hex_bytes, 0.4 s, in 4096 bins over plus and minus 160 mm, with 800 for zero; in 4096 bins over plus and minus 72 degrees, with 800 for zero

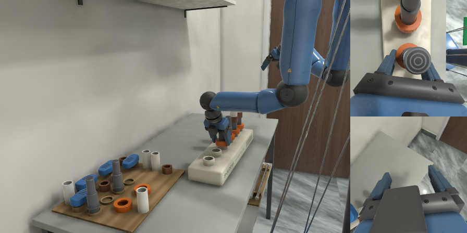R 535 172 1594, -23 71 67, 94 0 33, 94. L 186 438 1159, 28 89 36, 80 0 -61, 59. Base. Camera 542, -1 27 96, 100 5 0

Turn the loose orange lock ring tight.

8008008008008008000008117B880F576805D116CB800800800
